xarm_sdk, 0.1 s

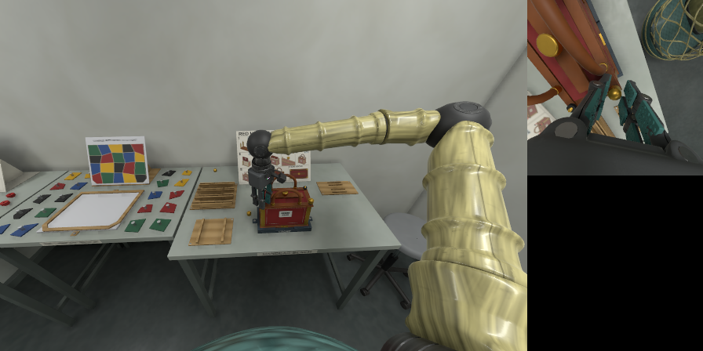R 597 -141 179, 0 0 -100, -59 81 0, 25. Base. Camera 135 -24 648, 78 -21 -59, -26 -97 0
arm.set_servo_cartesian([597.4, -141.4, 179.5, -179.9, -0.1, -144.0])
arm.set_gripper_position(190)
base.move(0.0, 0.0, 0.0)

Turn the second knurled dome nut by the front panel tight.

arm.set_servo_cartesian([597.9, -140.9, 180.2, -179.9, -0.1, -155.0])
arm.set_gripper_position(0)
base.move(0.1, 0.1, 0.0)
